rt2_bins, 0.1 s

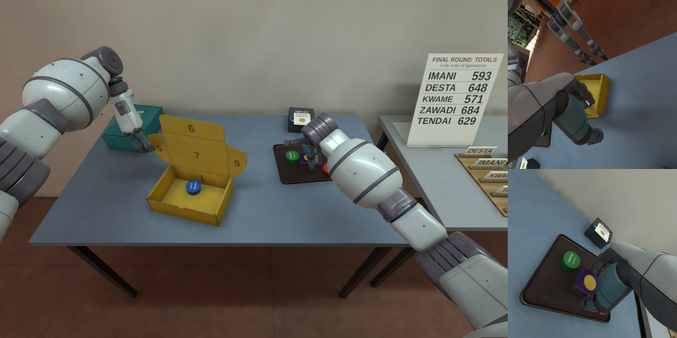R 764 -352 83, -4 -18 -98, 96 -26 1, 53, tips 22 20 153, 29 93 154, 6 94 155. L 849 250 196, 28 -13 -95, 92 32 23, 64, tips 21 -16 153, 30 -101 155, 6 -100 155. Base. Head -10 47. Camera 131 -14 750, 67 -12 -73, -17 -98 0

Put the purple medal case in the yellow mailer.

0 121 135 141 128 128 137 172 128 128 128 128 128 128 128 128 128 128 128 128 128 128 128 117 128 128 128 128 128 128 128 128 128 128 128 128 128 128
